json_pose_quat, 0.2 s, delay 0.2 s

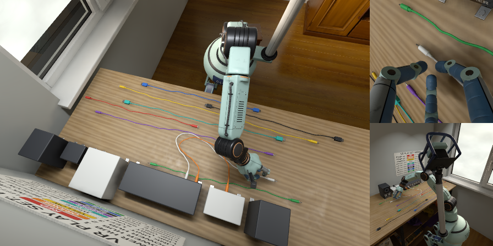R 583 256 827, 2 63 -77, -5 -77 -63, 16, tips 0 -16 147, 14 8 147, -14 8 147. Base. Camera 795 49 1649, -38 -18 -91, -31 95 -6
{"arm": {"position": [0.583, 0.256, 0.827], "rotation": [0.336, -0.942, 0.025, -0.002], "gripper": 0.016, "thumb": [0.000, -0.016, 0.147], "index": [0.014, 0.008, 0.147], "middle": [-0.014, 0.008, 0.147]}, "base": [0.000, 0.000, 0.000]}

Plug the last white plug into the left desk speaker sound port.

{"arm": {"position": [0.583, 0.274, 0.824], "rotation": [0.336, -0.942, 0.012, -0.001], "thumb": [0.000, -0.015, 0.147]}}
